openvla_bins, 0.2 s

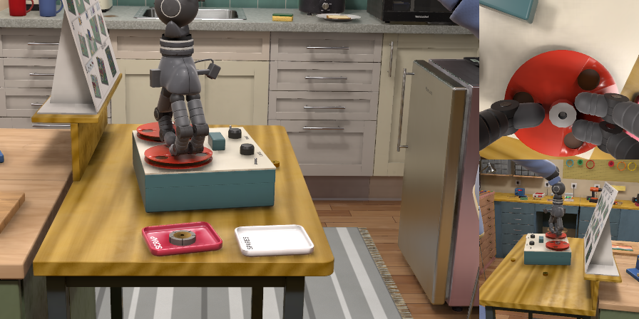R -114 -18 1469, -2 96 29, 45 27 -85, 28, tips 0 -26 159, 15 25 160, -15 24 160. Base. Camera 512, 2 -96 -29

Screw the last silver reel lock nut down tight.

128 128 127 129 54 105 46 128 128 128 128 128 128 128 128 128 128 128 128
